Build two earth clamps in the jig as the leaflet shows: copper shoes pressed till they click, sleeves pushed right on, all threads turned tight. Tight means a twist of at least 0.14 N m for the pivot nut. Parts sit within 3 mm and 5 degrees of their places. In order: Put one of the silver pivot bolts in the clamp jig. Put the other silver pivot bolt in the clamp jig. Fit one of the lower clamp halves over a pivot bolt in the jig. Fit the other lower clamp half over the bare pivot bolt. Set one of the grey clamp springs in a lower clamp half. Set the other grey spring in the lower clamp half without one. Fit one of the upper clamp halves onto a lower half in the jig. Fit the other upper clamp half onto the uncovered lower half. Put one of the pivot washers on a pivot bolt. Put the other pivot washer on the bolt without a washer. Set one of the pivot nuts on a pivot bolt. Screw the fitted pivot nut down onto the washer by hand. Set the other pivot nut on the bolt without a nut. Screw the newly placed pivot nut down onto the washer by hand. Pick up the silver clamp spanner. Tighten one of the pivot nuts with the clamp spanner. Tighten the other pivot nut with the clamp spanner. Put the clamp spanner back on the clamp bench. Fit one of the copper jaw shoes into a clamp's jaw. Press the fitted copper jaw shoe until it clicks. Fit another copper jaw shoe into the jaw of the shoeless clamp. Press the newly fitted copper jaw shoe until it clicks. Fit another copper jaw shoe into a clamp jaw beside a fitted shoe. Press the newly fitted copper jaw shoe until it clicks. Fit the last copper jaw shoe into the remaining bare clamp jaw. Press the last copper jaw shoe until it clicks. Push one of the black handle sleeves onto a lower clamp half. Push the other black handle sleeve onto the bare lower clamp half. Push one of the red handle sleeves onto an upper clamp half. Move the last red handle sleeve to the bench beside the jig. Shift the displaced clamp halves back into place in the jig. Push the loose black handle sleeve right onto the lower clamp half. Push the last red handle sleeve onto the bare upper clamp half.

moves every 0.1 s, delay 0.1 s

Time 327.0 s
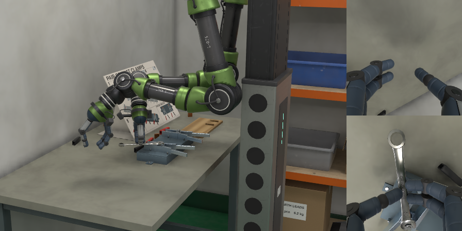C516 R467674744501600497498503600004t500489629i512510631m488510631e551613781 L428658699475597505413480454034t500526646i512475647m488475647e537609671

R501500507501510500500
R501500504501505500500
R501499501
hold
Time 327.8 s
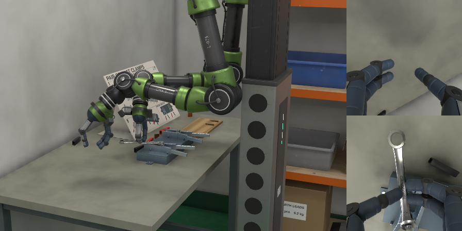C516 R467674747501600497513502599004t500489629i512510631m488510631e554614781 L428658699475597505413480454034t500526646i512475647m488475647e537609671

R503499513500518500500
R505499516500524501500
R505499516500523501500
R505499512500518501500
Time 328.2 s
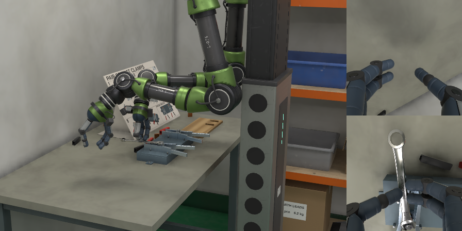C516 R468674752500600497535503594004t500489629i512510631m488510631e560614782 L428658699475597505413480454034t500526646i512475647m488475647e537609671

R503499507500511500500t500521482i500481487
R502500503500505500500
hold
hold
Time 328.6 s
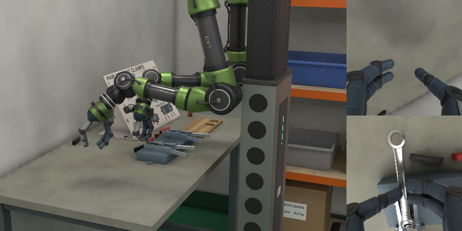C516 R469674753500600497543503590004t500489629i512510631m488510631e562614783 L429658699475597505413480454034t500526646i512475647m488475647e537609671

R501499500
hold
R502499502500502500500
R503499504500506500500
R506499508500513500500
R509500513500521500500
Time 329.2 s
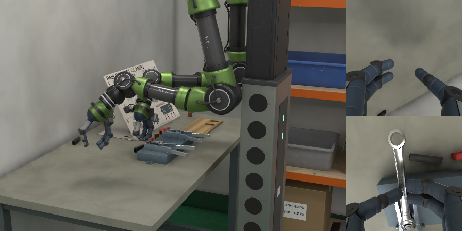C516 R469674754499600497547503588004t500489629i512510631m488510631e564613783 L428658699475597505413480454034t500526646i512475647m488475647e537609671

R510500514500524500500
R510499512500521500500
R507499508500514501500
hold
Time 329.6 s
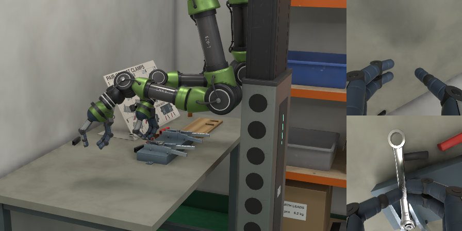C516 R472674758499600497568503574004t500489629i512510631m488510631e571613784 L429658699475597505413480454034t500526646i512475647m488475647e537609671

R502499502500503500500
hold
hold
hold
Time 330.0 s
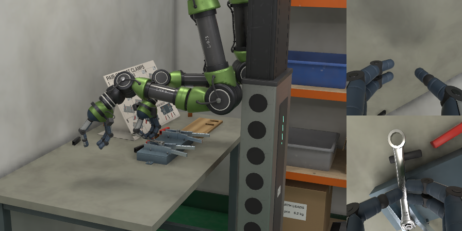C516 R473674759499600497571503571004t500489629i512510631m488510631e571613784 L428658699475597505413480454034t500526646i512475647m488475647e537609671

R503499502500504500500
R506499505500509500500
R510500508500518500500
R514500510500523500500
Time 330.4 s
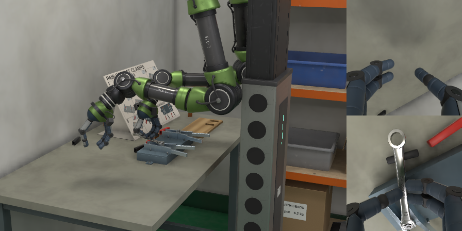C516 R474674761499600497577503564004t500489629i512510631m488510631e574612784 L428658699475597505413480454034t500526646i512475647m488475647e537609671

R514499509500523500500
R512499507500518501500
R507499504500511501500
hold
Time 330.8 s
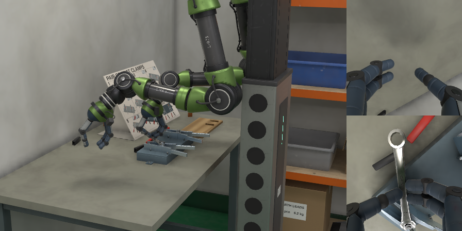C516 R478674763497600498590503543004t500489629i512510631m488510631e580611786 L429658699475597505413480454034t500526646i512475647m488475647e537609671

hold
hold
hold
R500500500500499499500
R500500499500498499500
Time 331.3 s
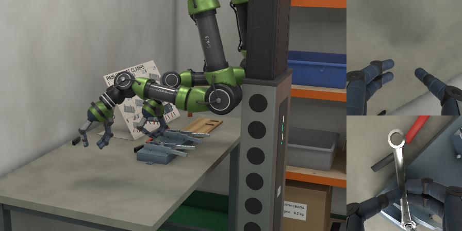C516 R478674763497600498590503543004t500489629i512510631m488510631e580611786 L429658699475597505413480454034t500526646i512475647m488475647e537609671

hold
R500499499500498500500
R499499501
R498499502
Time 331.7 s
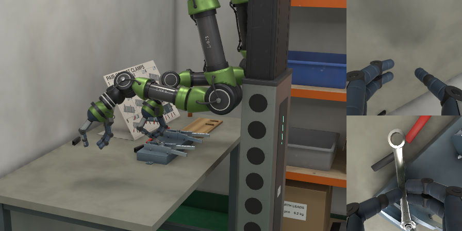C516 R478674763498600498589503545004t500489629i512510631m488510631e579611786 L429658699475597505413480454034t500526646i512475647m488475647e537609671

R497499503
R497499504
R496499505
R495499506
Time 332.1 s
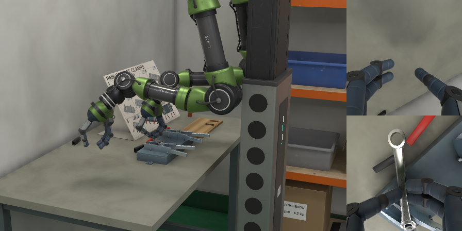C516 R477674764498600498589503545004t500489629i512510631m488510631e579611785 L429658699475597505413480454034t500526646i512475647m488475647e537609671

R495498506
R495497506
R497496504
R498494502500499500500
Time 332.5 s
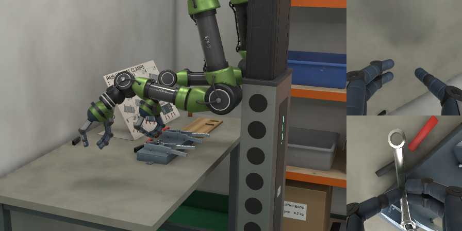C516 R475674766498600498589503545004t500489629i512510631m488510631e577612784 L429658699475597505413480454034t500526646i512475647m488475647e537609671

R498489498500496500500
R496483494500491500500
R493483488500483500500
R490486482500476499500
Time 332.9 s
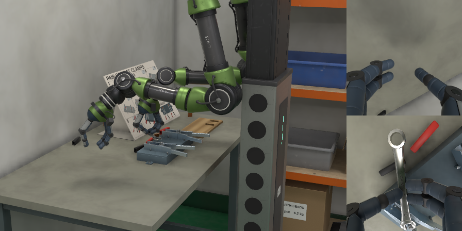C516 R474670765498600498586503551004t500489629i512510631m488510631e575612784 L429658699475597505413480454034t500526646i512475647m488475647e537609671

R487491478500470498500
R487494476499467498500
R487497475499466499500
R487499475499466500500
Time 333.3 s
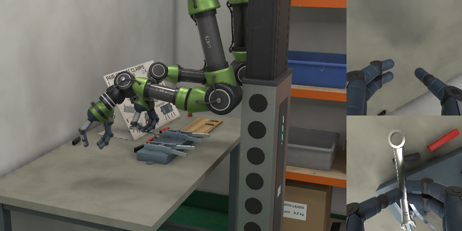C516 R469667758501600497564501577004t500489629i512510631m488510631e564613783 L429658699475597505413480454034t500526646i512475647m488475647e537609671

R488501475500467501500
R488502475500467501500
R489506476500468501500
R490510478499471501500
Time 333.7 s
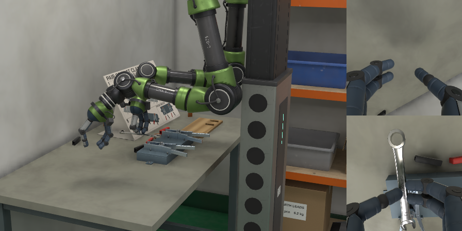C516 R465668750501600498529502596004t500489629i512510631m488510631e553614781 L428658699475597505413480454034t500526646i512475647m488475647e537609671

R493514483499478500500
R495515490499486500500
R498511495
R500505498500497500500
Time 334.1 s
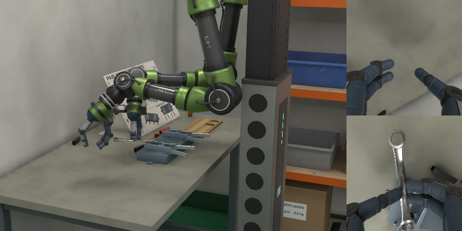C516 R462672744501600498504502600004t500489629i512510631m488510631e546613780 L428658699475597505413480454034t500526646i512475647m488475647e537609671

hold
hold
hold
R503500500500500501500
R504501500
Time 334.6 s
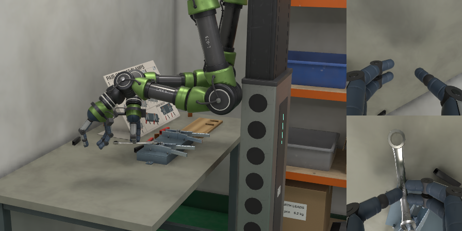C516 R462673744501600498502502600004t500489629i512510631m488510631e546613780 L428658699475597505413480454034t500526646i512475647m488475647e537609671

R506501500500499501500
R506501500500498501500
R506500500
R507500501
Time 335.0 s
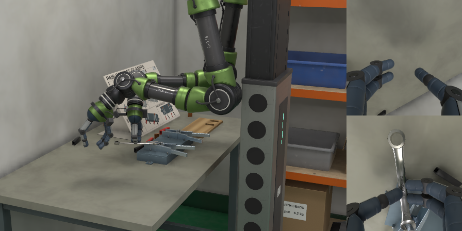C516 R463674744500600498501502600004t500489629i512510631m488510631e548613780 L428658699475597505413480454034t500526646i512475647m488475647e537609671

R507500501
R508500502
R508499502
R508499502
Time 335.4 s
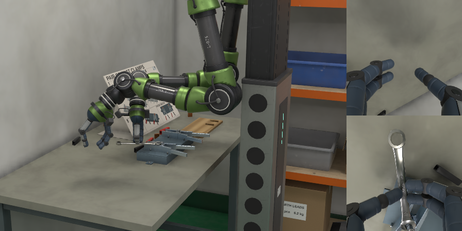C516 R465674744500600498501502600004t500489629i512510631m488510631e550613781 L428658699475597505413480454034t500526646i512475647m488475647e537609671

R506499502
R505500501
hold
hold
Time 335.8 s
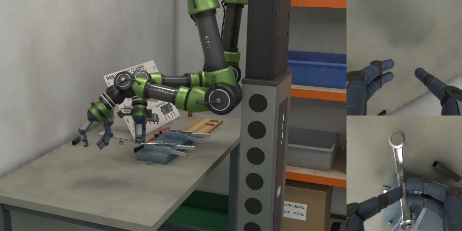C516 R467674745500600498501502600004t500489629i512510631m488510631e551613781 L428658699475597505413480454034t500526646i512475647m488475647e537609671

hold
hold
hold
R501499503500503500500
R501499505500507500500
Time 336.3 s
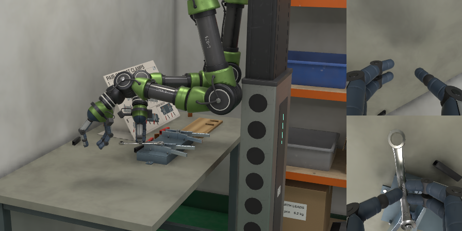C516 R467674745500600498501502600004t500489629i512510631m488510631e552613781 L428658699475597505413480454034t500526646i512475647m488475647e537609671

R502500509500513500500
R502500512500518500500
R503499514500521501500
R504499515500521501500t500521484i500481486
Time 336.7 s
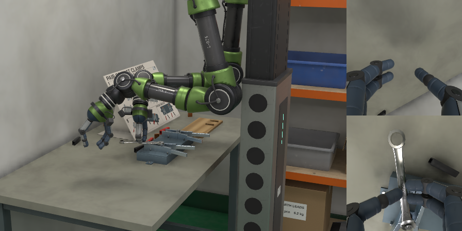C516 R467674749500600498520502598004t500489629i512510631m488510631e556614782 L428658699475597505413480454034t500526646i512475647m488475647e537609671

R504499512500518501500
R504500509500513500500
hold
R502500502500503500500
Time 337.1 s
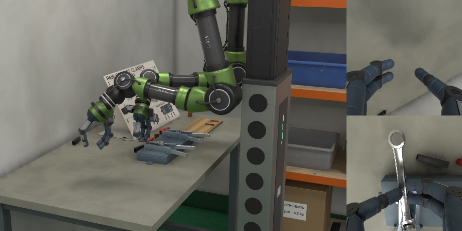C516 R468674752499600498536502593004t500489629i512510631m488510631e560614783 L429658699475597505413480454034t500526646i512475647m488475647e537609671

hold
R501499500
hold
hold
R502499502500503500500
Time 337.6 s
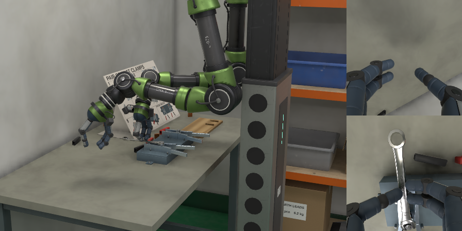C516 R468674752499600498537502593004t500489629i512510631m488510631e561614783 L428658699475597505413480454034t500526646i512475647m488475647e537609671

R503499504500507500500
R505500508500513500500
R506499511500518501500
R508499513500521501500
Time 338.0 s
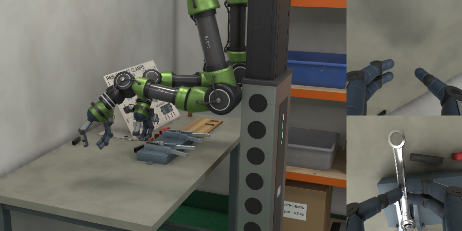C516 R470674755499600498551502586004t500489629i512510631m488510631e564613783 L428658699475597505413480454034t500526646i512475647m488475647e537609671

R509499512500521500500
R508500510500518500500
R506500507500513500500
hold
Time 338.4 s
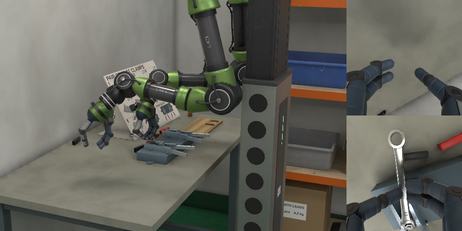C516 R472674758499600498566503575004t500489629i512510631m488510631e570613784 L429658699475597505413480454034t500526646i512475647m488475647e537609671

hold
R501499500500501500500
hold
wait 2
R502499502500503500500
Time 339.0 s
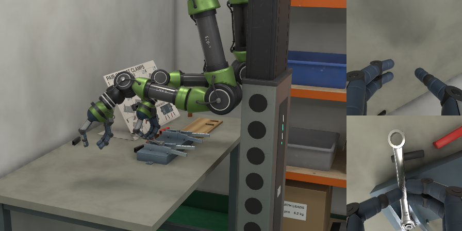C516 R472674758499600498568503573004t500489629i512510631m488510631e570613784 L429658699475597505413480454034t500526646i512475647m488475647e537609671

R504499503500507500500
R507499506500513500500
R510499508500518500500
R512500509500521500500
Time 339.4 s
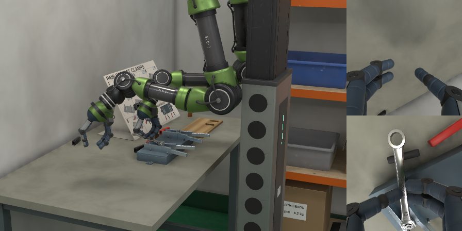C516 R474674760499600498577502564004t500489629i512510631m488510631e574612784 L428658699475597505413480454034t500526646i512475647m488475647e537609671

R512499508500521501500
R511499507500518501500
R508499505500513500500
R505499502500508500500
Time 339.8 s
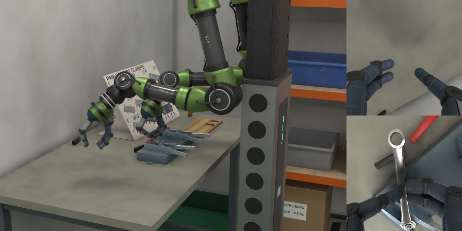C516 R478674763498600498589503546004t500489629i512510631m488510631e579611786 L429658699475597505413480454034t500526646i512475647m488475647e537609671

hold
R501500500
hold
hold
hold
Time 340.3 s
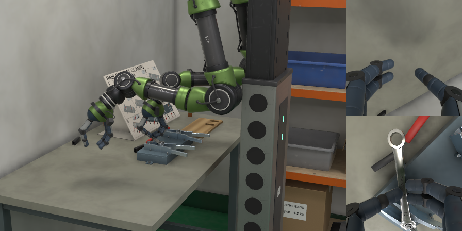C516 R478674763498600498590503543004t500489629i512510631m488510631e580611786 L429658699475597505413480454034t500526646i512475647m488475647e537609671

R500499500500499500500
hold
R500500499500498500500
R500500499
R499500500
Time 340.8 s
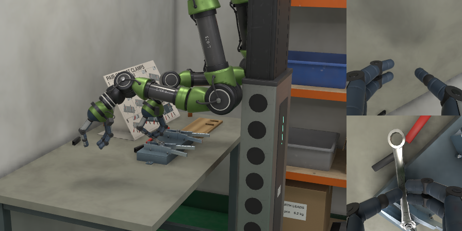C516 R478674763498600498589503545004t500489629i512510631m488510631e580611786 L429658699475597505413480454034t500526646i512475647m488475647e537609671

R498499501
R497499503
R497499504
R496499505
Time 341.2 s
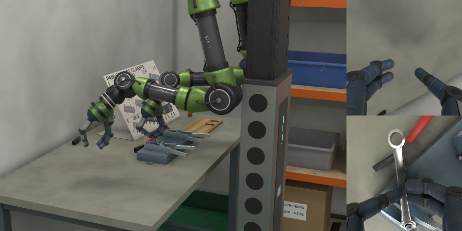C516 R477674763498600498589503545004t500489629i512510631m488510631e579611785 L429658699475597505413480454034t500526646i512475647m488475647e537609671

R495499506
R495498506
R495497505
R497496504
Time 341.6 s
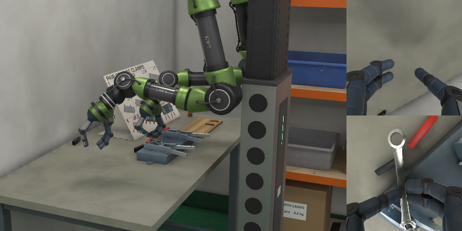C516 R475674765498600498589503545004t500489629i512510631m488510631e578611785 L429658699475597505413480454034t500526646i512475647m488475647e537609671

R498494503501499500500
R498488499501496500500
R496483494500491500500
R493483488500483499500
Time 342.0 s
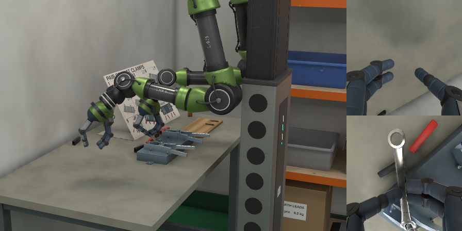C516 R474670766498600499587503549004t500489629i512510631m488510631e576612784 L429658699475597505413480454034t500526646i512475647m488475647e537609671

R490486482499475498500
R487490478499470498500
R487494476499467498500
R487497476499466499500
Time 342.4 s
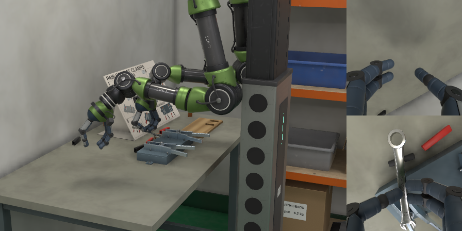C516 R471667760500600498571501570004t500489629i512510631m488510631e567613783 L429658699475597505413480454034t500526646i512475647m488475647e537609671

R487499476499466500500
R488501476499466500500
R489503475499467501500
R489506476499468501500
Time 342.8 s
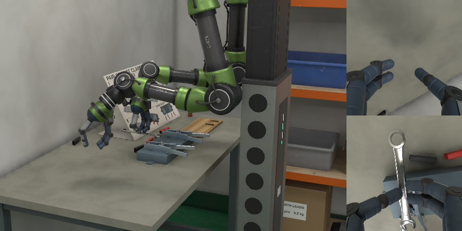C516 R466667752501600498538501593004t500489629i512510631m488510631e556614782 L428658699475597505413480454034t500526646i512475647m488475647e537609671

R490510478499471501500
R493514484500478501500
R496515490500486500500
R499511495500493500500
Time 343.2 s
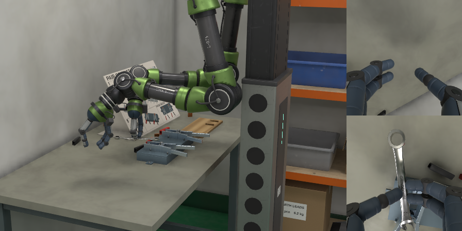C516 R462671745501600498507502600004t500489629i512510631m488510631e547613780 L428658699475597505413480454034t500526646i512475647m488475647e537609671

hold
hold
hold
R502500499499498500500
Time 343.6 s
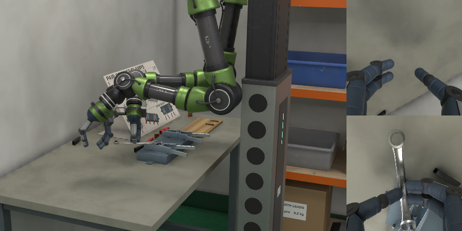C516 R462673744501600498503502600004t500489629i512510631m488510631e546613780 L429658699475597505413480454034t500526646i512475647m488475647e538609671

R503501498499497501500
R504502497498496501500
R505502497498495501500
R506501498
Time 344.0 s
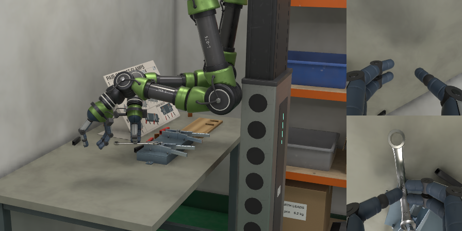C516 R463674743500600496498504600004t500489629i512510631m488510631e547613780 L428658699475597505413480454034t500526646i512475647m488475647e537609671

R507500500
R507500501
R508499502
R508499502
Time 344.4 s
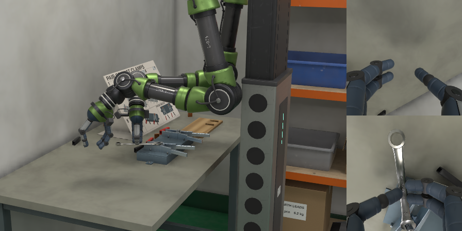C516 R464674743500600496497504600004t500489629i512510631m488510631e548613780 L428658699475597505413480454034t500526646i512475647m488475647e537609671

R508500502
R507500502
R505500502
hold
